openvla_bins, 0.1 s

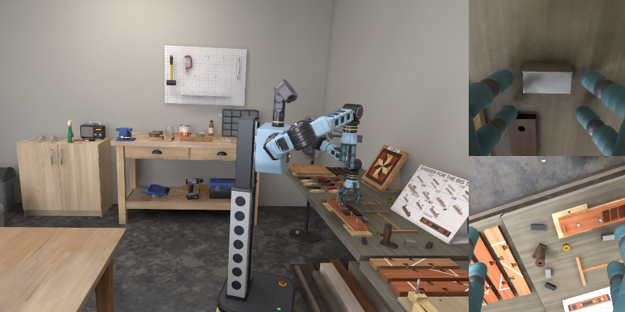R 492 27 1427, -4 98 21, 23 -20 95, 112, tips 19 -66 131, 19 66 131, -19 66 131, -19 -66 131. L 680 265 1920, -4 98 21, 99 1 12, 56, tips 19 36 131, 19 -36 131, -19 -36 131, -19 36 131. Base. Camera 660, 4 -98 -21

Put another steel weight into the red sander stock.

128 128 128 128 128 128 255 128 128 128 128 128 128 128 128 128 128 128 128 128 128 128 128 128 128 99 128 123 128 128 133 128 128 133 128 128 123 128 128 128 128
